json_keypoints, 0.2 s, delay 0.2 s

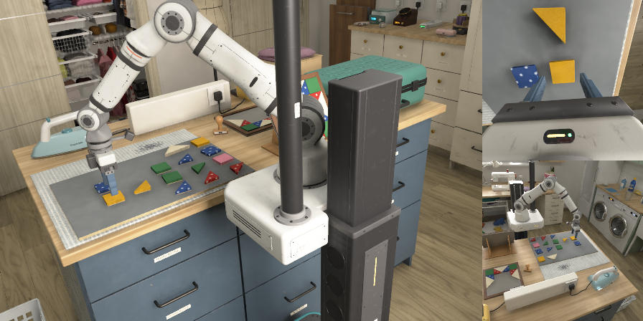R 437 435 58, -1 0 -100, -100 5 1, 69. Base. Camera -760 692 683, 77 -46 -45, -55 -83 -8
{"arm": {"points": [438.1, 434.8, 178.5, 481.7, 432.4, 58.3, 393.2, 437.3, 58.7]}, "base": [0.0, 0.0, 0.000]}

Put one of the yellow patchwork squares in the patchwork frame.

{"arm": {"points": [437.8, 433.1, 166.4, 481.4, 430.9, 46.2, 392.9, 435.8, 46.7]}, "base": [-0.1, 0.0, 0.000]}
